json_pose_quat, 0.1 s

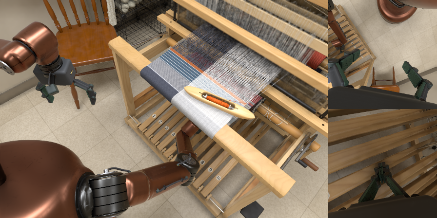R 797 -596 180, 54 -28 -79, 49 -67 56, 0. L 504 -58 822, 0 0 -100, 0 100 0, 138. Camera 64 -396 1470, 55 2 -84, 5 -100 1
{"right": {"position": [0.797, -0.596, 0.180], "rotation": [0.237, 0.887, 0.333, 0.217], "gripper": 0.000}, "left": {"position": [0.504, -0.058, 0.822], "rotation": [0.001, -0.001, 1.000, -0.002], "gripper": 0.138}}

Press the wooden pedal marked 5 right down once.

{"right": {"position": [0.790, -0.590, 0.149], "rotation": [0.218, 0.893, 0.332, 0.211]}, "left": {"position": [0.506, -0.061, 0.821], "rotation": [-0.001, -0.001, 1.000, 0.000]}}
